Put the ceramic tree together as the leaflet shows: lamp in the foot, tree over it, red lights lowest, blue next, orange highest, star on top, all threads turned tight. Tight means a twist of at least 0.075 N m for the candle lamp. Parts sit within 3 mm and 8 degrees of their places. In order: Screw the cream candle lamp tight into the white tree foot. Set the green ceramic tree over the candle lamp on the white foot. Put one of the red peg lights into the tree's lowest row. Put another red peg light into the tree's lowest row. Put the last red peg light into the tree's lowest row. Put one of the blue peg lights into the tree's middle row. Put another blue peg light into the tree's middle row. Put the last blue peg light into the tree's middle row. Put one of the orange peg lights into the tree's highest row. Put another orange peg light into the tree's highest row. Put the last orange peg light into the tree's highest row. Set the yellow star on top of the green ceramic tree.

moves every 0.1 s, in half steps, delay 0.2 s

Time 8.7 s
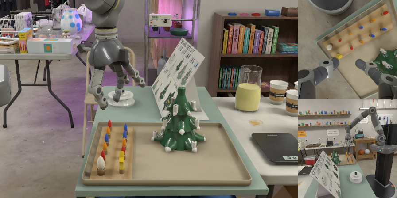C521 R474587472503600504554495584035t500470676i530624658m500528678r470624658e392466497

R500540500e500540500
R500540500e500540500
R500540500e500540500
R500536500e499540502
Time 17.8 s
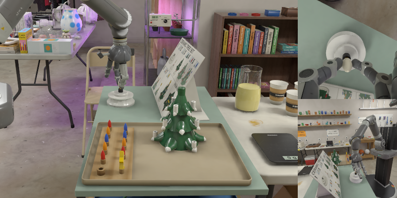C521 R470616602500600506468494595017t500478676i530608670m500519678r470608670e410498536

R496498502500598500500
R497500500500596500500
R497500500500598500500
R499500502500600500500
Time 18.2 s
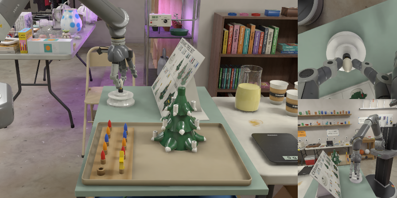C521 R470616602503600505534494594017t500478676i530608670m500519678r470608670e405497541

R499500502500600500500
R499500502500602500500
R499500502500602500500
R499500502500602500500
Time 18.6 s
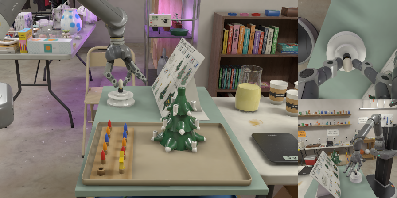C521 R470616602506600501593494535017t500479675i530608670m500519678r470608670e400497547

R500500500499602502500
R500500500499604502500
R500500500500602500500
R498500499500602500500
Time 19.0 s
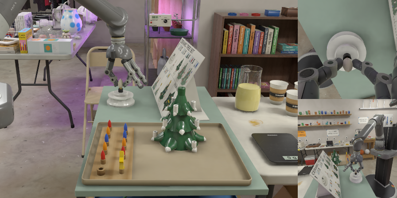C521 R471616602504600497591495458017t500479675i530608670m500520678r470608670e397499554

R498500499500602500500
R498500499500602500500
R498500499500602500500
R498500499500602500500
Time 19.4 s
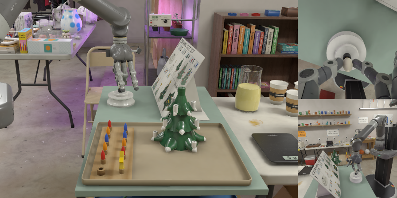C521 R471616602501600495533495406017t500479675i530608670m500520678r470608670e395502560

R498500499500602500500
R498500499500594500500
R498500499502576501500
R497500500502550501500
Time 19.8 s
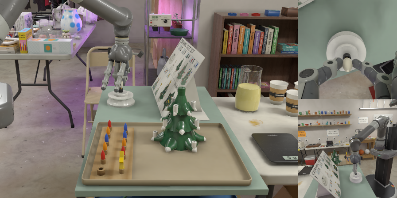C521 R471616602497600496456495411017t500479676i530608670m500519678r470608670e392506566

R497500500499520502500
hold
hold
Rt500504498m500494498
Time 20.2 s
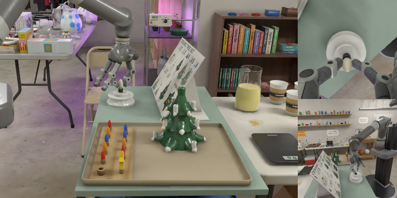C521 R471616602495600498424495435017t500478676i530608670m500519678r470608670e391507568

Rt500501500m500498500
R497498500500500500500t500499500m500501500
Rt500498500m500502500
Rt500497500m500504500
R500500500t500496500m500505500
Rt500495500i500508494m500505500r500508494
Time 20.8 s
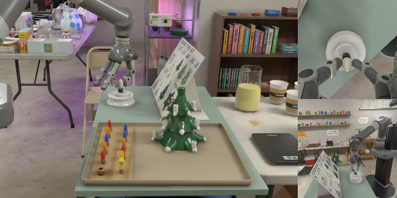C521 R471616602495600498424495436020t500476676i530608670m500520678r470608670e391507568

Rt500497500i500511492r500511492
Ri500509494r500508494
hold
Ri500506495r500505496
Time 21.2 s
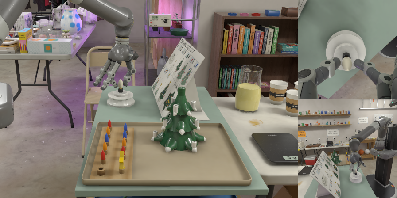C521 R471616602495600498424494435030t500472676i530612667m500525678r470612667e391507568

R500498500500500497500i500508493
R497498500500496497500r500505496
R497498500498474499500i500504496r500505495
R499498502500448500500r500505495
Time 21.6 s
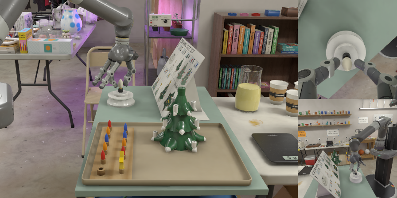C521 R471616602496600497424495435030t500472676i530620661m500526678r470618663e390507568

R500500500500424500500
R500500500500408500500
R499498502500402500500r500505496
R500500500500400500500
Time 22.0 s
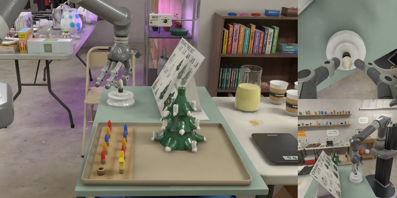C521 R470616602497600496453495412030t500472676i530624657m500526678r470619662e391505566

R498500499500400500500
R498500499500402500500r500504496
R498498499502402501500
R498498499502402501500
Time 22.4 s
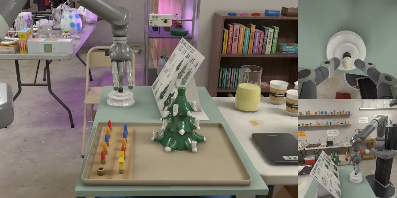C521 R470616602501600495528495404030t500472676i530624657m500526678r470622659e394502560

R500500500500402500500r500504496
R500500500500400500500r500503497
R498500499500400500500
R500498497502402501500
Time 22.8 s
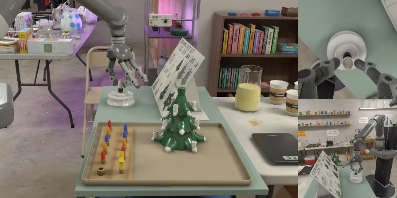C521 R470616602504600497587495451030t500472676i530624657m500526678r470621660e397499554

R500500497502402501500
R501500498500402500500r500503497
R501498498500402500500
R501498498500400500500
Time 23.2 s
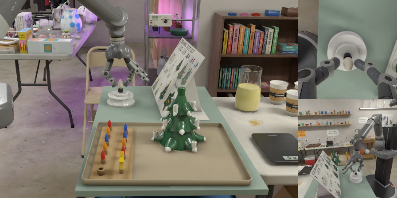C521 R470616602505600501597495526030t500472676i530624657m500526678r470620661e400497547

R501500498502400501500r500503497
R500502500502402501500
R502500501500402500500r500503497
R502500501500400500500r500503497
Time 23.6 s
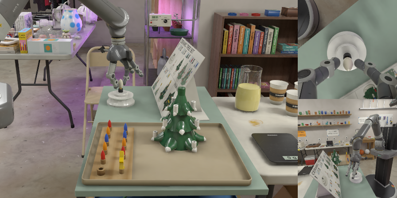C521 R470615602503600504559495581030t500472676i530624657m500526678r470619662e405497541

R501500498500402500500r500503497
R501500498500404500500
R500500500500418500500
R502500501500438500500
